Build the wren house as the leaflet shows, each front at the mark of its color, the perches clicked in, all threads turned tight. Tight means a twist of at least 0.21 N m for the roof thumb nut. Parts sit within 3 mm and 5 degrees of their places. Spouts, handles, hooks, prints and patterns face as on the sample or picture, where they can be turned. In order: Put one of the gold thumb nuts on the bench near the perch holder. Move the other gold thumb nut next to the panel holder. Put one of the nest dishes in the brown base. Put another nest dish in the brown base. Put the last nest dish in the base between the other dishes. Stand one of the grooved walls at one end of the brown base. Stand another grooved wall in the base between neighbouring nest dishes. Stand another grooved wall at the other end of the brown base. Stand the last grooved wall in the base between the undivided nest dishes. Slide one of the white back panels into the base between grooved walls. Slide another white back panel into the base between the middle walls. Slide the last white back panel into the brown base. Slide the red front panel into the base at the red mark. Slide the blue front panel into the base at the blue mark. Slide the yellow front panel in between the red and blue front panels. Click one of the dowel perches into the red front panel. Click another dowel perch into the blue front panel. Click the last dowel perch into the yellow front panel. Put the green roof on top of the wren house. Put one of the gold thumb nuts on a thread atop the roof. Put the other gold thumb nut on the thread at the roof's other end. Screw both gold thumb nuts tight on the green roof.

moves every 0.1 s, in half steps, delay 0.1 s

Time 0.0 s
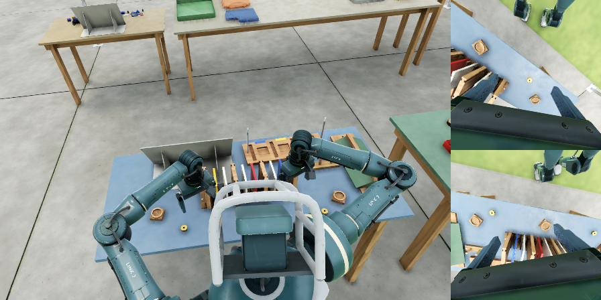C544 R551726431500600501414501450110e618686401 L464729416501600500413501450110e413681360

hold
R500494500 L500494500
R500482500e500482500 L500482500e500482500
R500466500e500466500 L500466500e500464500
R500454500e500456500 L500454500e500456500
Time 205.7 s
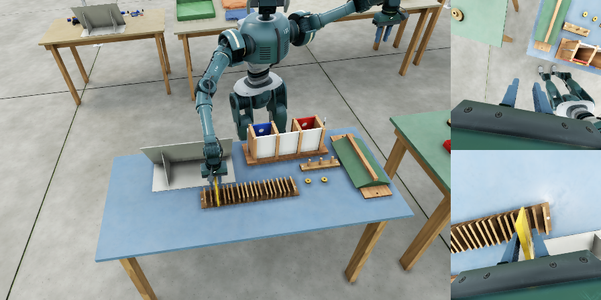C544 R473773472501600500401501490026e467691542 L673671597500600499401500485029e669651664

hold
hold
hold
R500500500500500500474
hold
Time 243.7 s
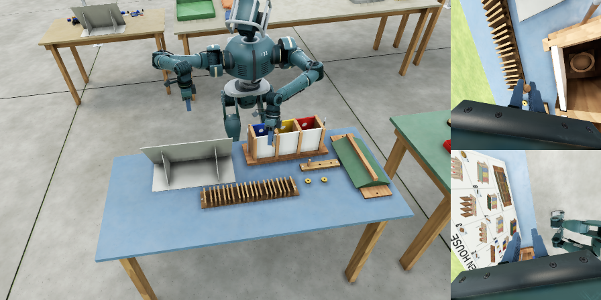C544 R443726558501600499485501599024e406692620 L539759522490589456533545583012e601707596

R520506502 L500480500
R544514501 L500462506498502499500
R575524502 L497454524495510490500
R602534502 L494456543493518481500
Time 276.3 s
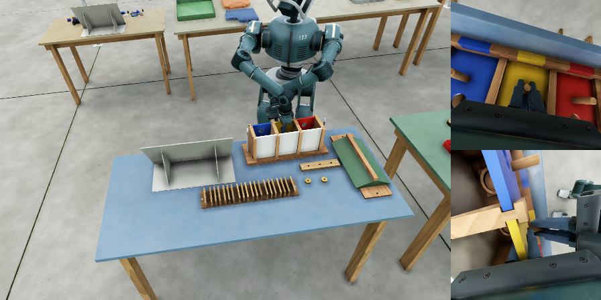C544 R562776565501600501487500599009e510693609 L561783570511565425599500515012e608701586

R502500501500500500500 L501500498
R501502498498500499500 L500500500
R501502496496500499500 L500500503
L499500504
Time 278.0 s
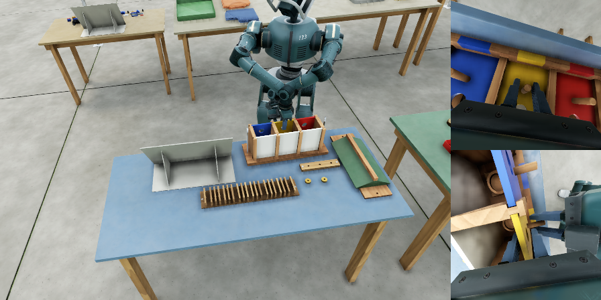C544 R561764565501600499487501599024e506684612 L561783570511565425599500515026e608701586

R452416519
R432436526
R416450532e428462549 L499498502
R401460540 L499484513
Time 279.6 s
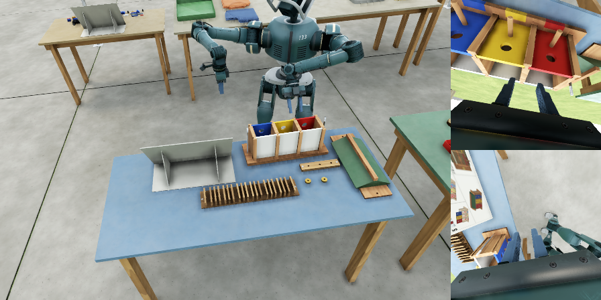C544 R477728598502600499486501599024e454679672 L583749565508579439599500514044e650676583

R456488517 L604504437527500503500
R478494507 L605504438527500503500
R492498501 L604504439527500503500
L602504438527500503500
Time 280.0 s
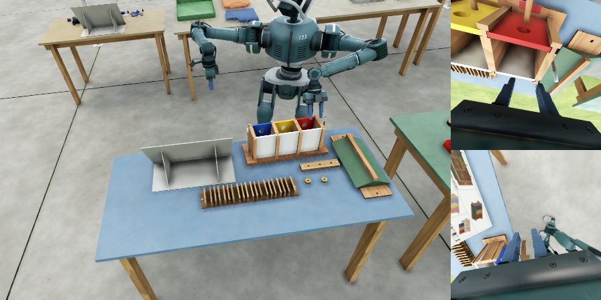C544 R469726602501600499486501599024e453680675 L606749551506590457599500514044e676679591

L601502440526500504500
R500500500 L600502441524500503500
L604502439526502501500
L600504441527502503500
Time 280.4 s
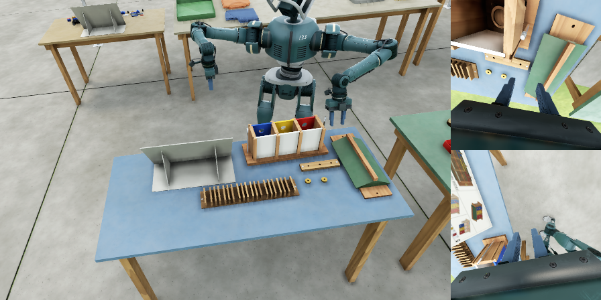C544 R469726602501600499486501599024e453680675 L628750538503597476599501514044e686684597

L596508443527500503500
L583524451527500503500
L568540462523502501500
L553560470513502501500
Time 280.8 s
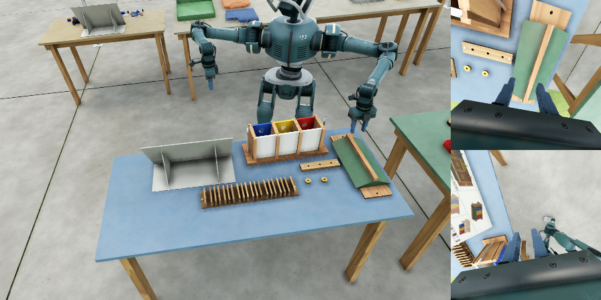C544 R469726602501600499486501599024e453680675 L647753526499600496599501513044e683689594

L537576476
L520586486e485530490
L508590494
L503570497
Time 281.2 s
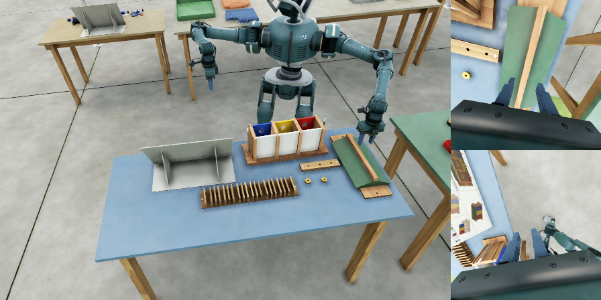C544 R469726602501600499486501599024e453680675 L654768522499600500599501513044e680694591

L500544500
L500522500
L500510500
hold
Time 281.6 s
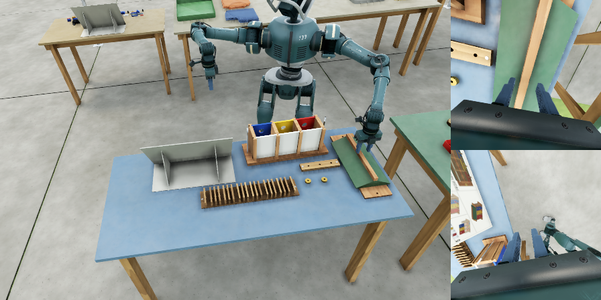C544 R469726602501600499486501599024e453680675 L655779522499600499599501513044e678699590

hold
hold
L497516500
L496532499502502501500
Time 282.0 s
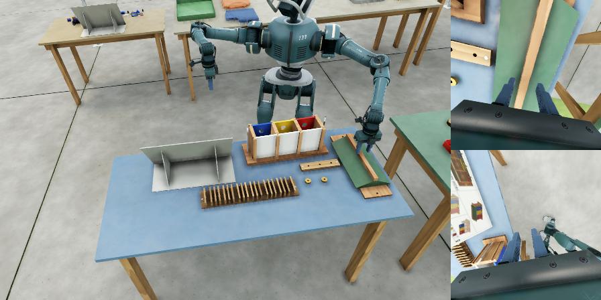C544 R469726602501600499486501599024e453680675 L654780522499600499599501513044e678700590

L496538499
L498532499
L500520500
L499510502
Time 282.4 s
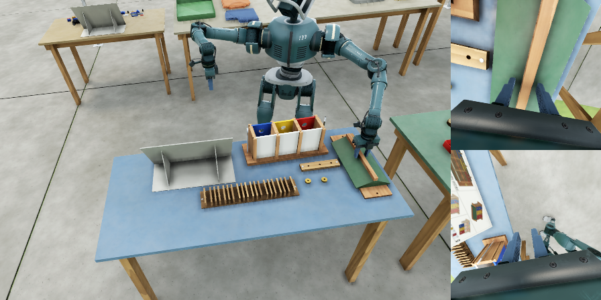C544 R469726602501600499486501599024e453680675 L654787522499600500599501512044e675704589

hold
L500500500
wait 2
L500500500500500500460
L500500500500500500460
L500500500500500500460
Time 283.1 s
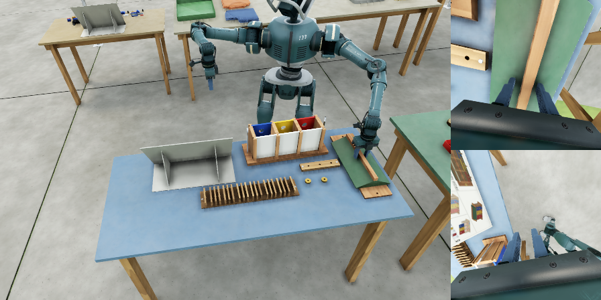C544 R469726602501600499486501599024e453680675 L654788522499600500599501512039e675704589

L500500500500500500465
hold
hold
R502500491 L498490499
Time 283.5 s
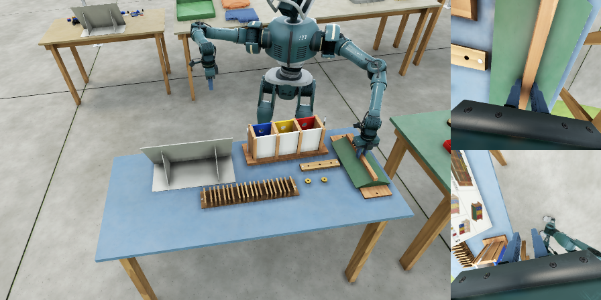C544 R469726602501600499486501599024e453680675 L654788522499600500599501512020e675704589

R508502473 L498472499
R516506445 L500438497
R527508417e527470417 L500404500
R535508397e540468400 L500378500
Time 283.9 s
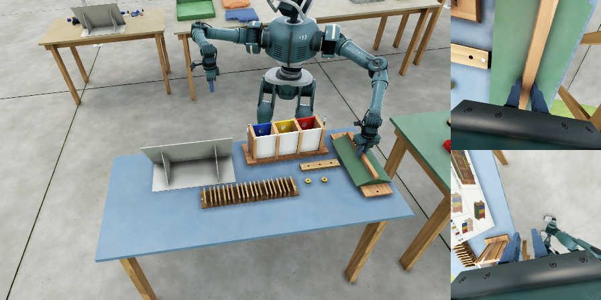C544 R471727593501600499487501599024e457676663 L654780522499600500599501512020e678698590

R535510390 L500374500
R534510394 L498376499
R529508406 L494384500
R522506426 L485394505498498499500
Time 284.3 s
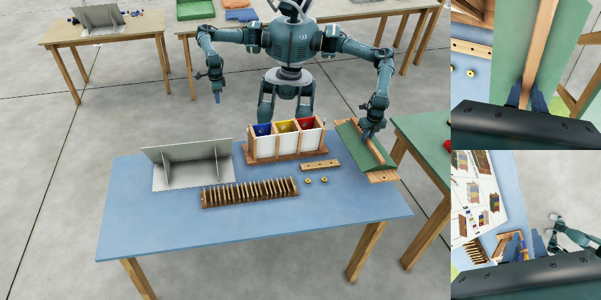C544 R479729569501600500486500599024e468674641 L654754522499600500599501512020e681688592

R517506451 L472410510498496499500e496458507
R509502471 L454428516500484500500e489464501
R502500489 L439448521500466500500e486472498
R498500496 L422468528500454500500e483478495
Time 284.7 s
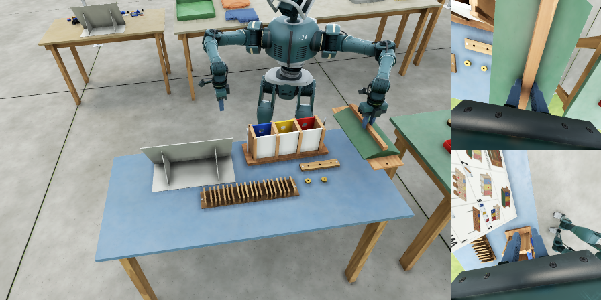C544 R482729559501600500487501599024e474675634 L646736524499600500598501522020e679680593

L410484533500450500500e477480493
L400492535499450502500e471484488
L400496535499450502500e465486485
L399496536500450500500e458484484
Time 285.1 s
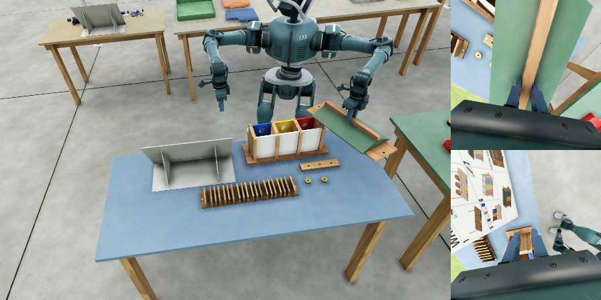C544 R482730559501600499486501599024e474675634 L626734531499600500582501557020e673677590

L399496536502450501500e451482483
L396496536502450501500e444480485
L400498535500450500500
L400498535500452500500
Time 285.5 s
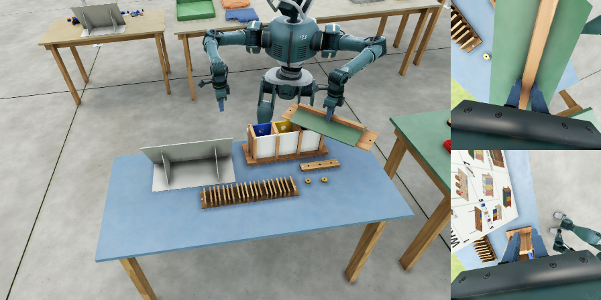C544 R482730559501600499487501599024e474675634 L604735539499600501554500584020e661673587

L399496536499450502500
L398496538499450502500
L399496536500450500500
L406498532500454500500e423488499
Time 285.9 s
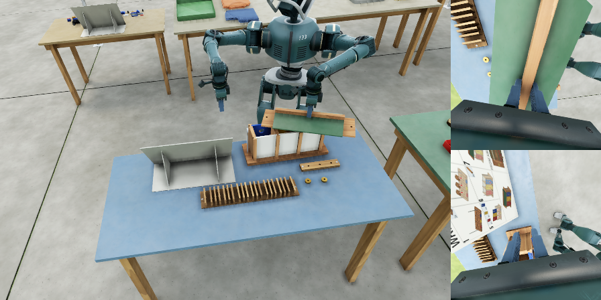C544 R482730559501600499487501599024e474675634 L584735546499600500522500598020e649672585

L415498530500458500500e428490503
R502500501 L436496524499468502500e446494503
L460498515499480502500e465496504
L481500507500490500500
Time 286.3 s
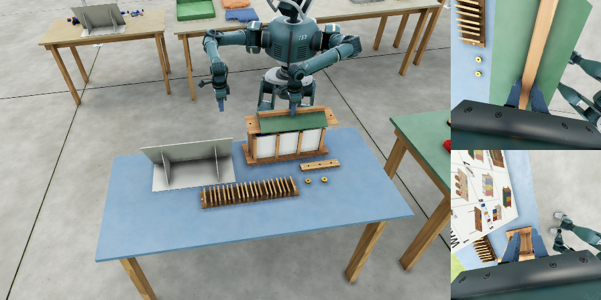C544 R482730559501600499487501599024e474675634 L565736553499600500489500599020e632670585

L493500502
L499498502
hold
hold
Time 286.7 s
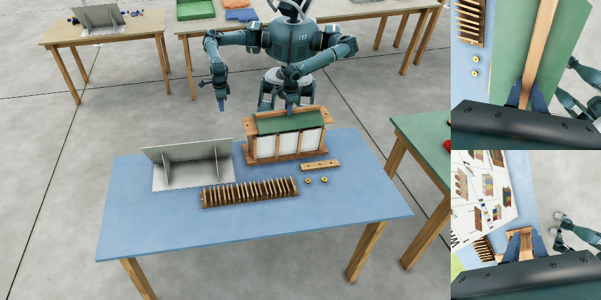C544 R482730559501600499487501599024e474675634 L563737553499600500486500599020e631670585

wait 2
L502498501
L502500501499500502500
L503502503
L503502503
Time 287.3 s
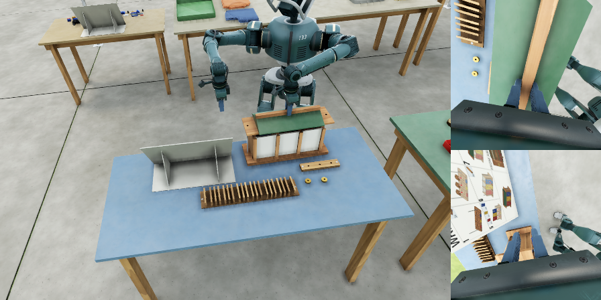C544 R482730559501600499487501599024e474675634 L563738554499600500486500599020e632670585

L500502503
L499502502
L499504502
L500504500
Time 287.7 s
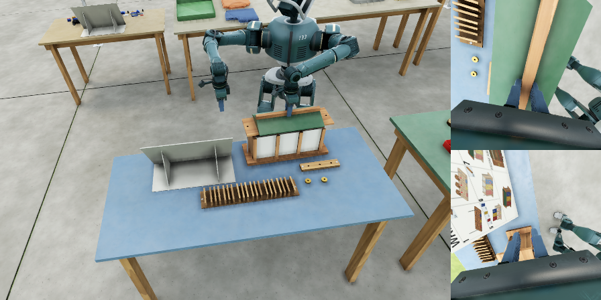C544 R482730559501600499487501599024e474675634 L563739554499600500486500599020e632671585

L500504500
L500502500
L502500501
hold
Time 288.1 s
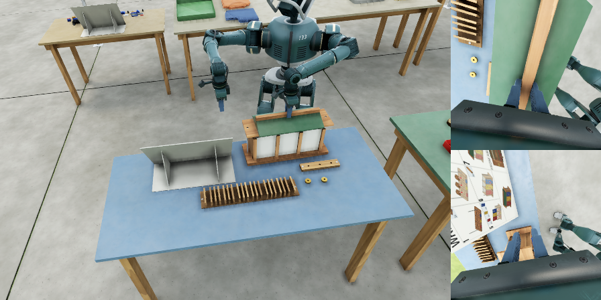C544 R482730559501600499487501599024e474675634 L563741554499600500486500599020e632672584

hold
hold
L500504500
L500512500
L500516500
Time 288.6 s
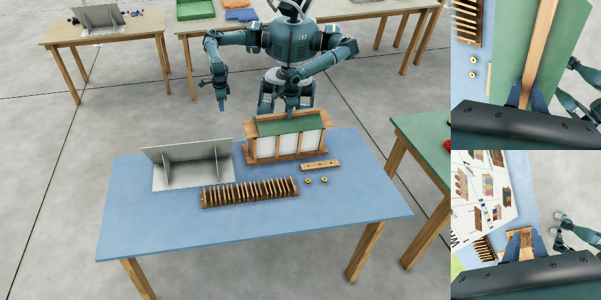C544 R482730559501600499487501599024e474675634 L563743554499600500486500599020e632673584

L500516503
L500510503
hold
L500498500
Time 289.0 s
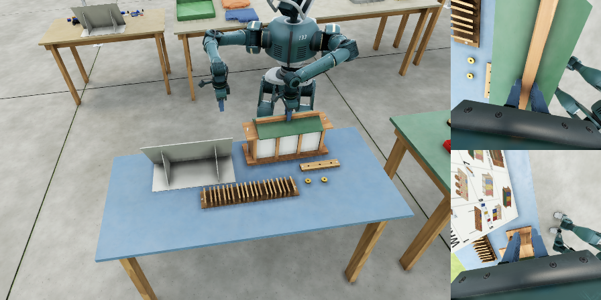C544 R482730559501600499487501599024e474675634 L563746554499600500486500599020e632674584

hold
hold
L500496500
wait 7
L500500500500500500520
hold
hold
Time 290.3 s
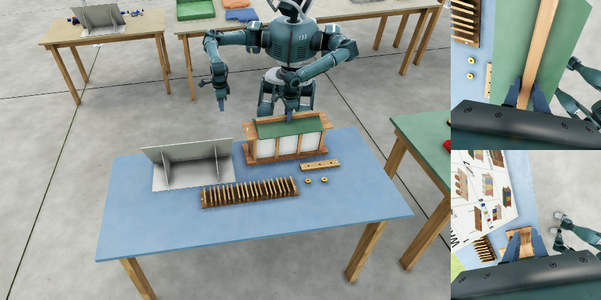C544 R482729559501600499487501599024e474675634 L563745554498600500486500599034e632674584

hold
R499500504 L500498500
R493498520 L500484500
R484496542 L498470499499496502512
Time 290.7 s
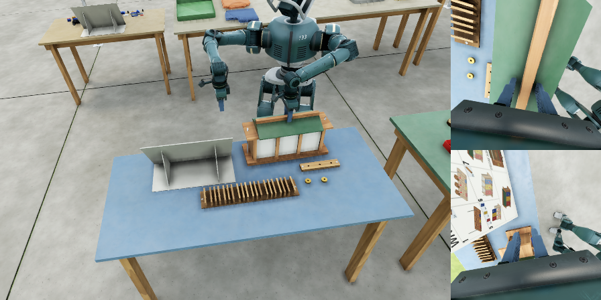C544 R482729561501600499486501599024e472675636 L563744554498600500486500599040e632674584

R475492574 L497466492500480500500
R468490600 L495466482501466498500
R465490610 L490472475501456498500
R465490610 L490478475500452500500
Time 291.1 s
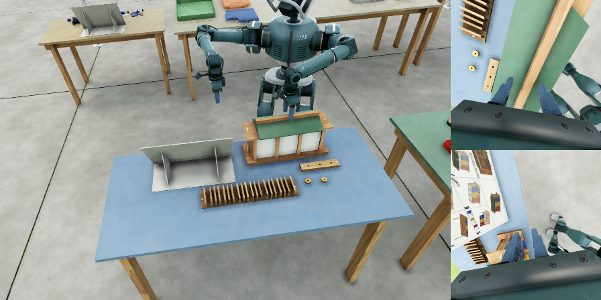C544 R475728581501600498486502599024e460675655 L562737550499600500464499593052e629671585

R468490600 L491484476500456500500
R473492585 L494486479500462500500
R480496559 L496492486501474498500
R487496539 L498496490500484500500
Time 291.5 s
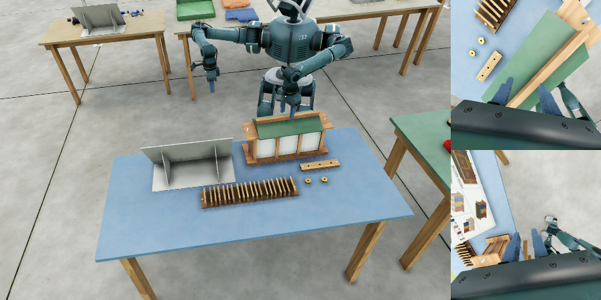C544 R469726599501600498487502599024e454680672 L561734546499600501439499579052e625672585

R494498519 L498498496500492500500
R496498507 L498498499
R499500502
R500500500
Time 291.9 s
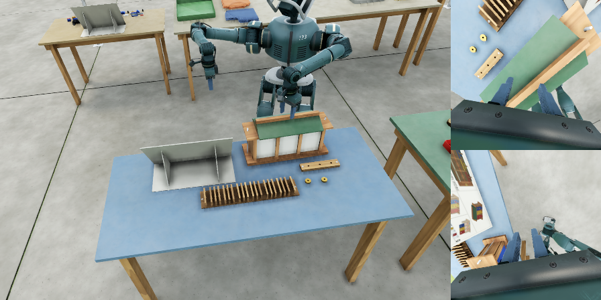C544 R468726602501600499486501599024e453681675 L560734545499600501436499577052e624672586

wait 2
B501500501
B509499509
L501500498 B522499523
B536499538
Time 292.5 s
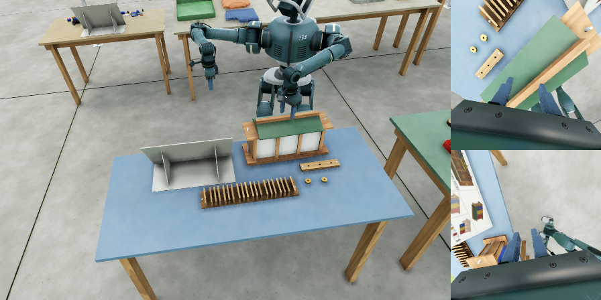C544 R469726598501600499485502599024e452681667 L562733543499600500435499576052e626672583

B548499550
B555499557
B559499562
B559500562
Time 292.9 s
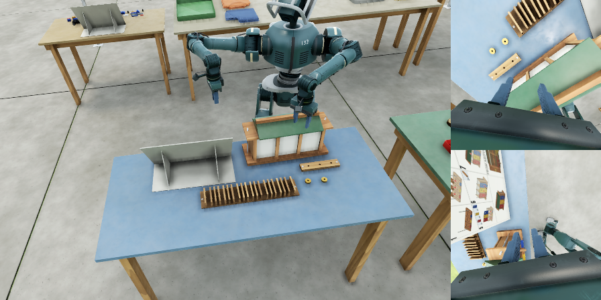C544 R479726559501600499469501595024e451681622 L579733520499600500424499565052e637672568

B554500557
B545499548
B533499535
L498496506498500499500 B520499522
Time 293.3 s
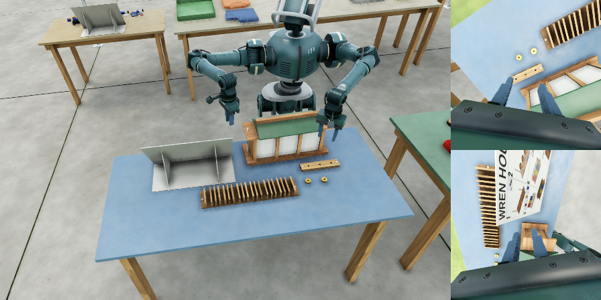C544 R496726521501600500454501589024e458681582 L601734498499600501414499552052e649672557

hold
hold
hold
hold
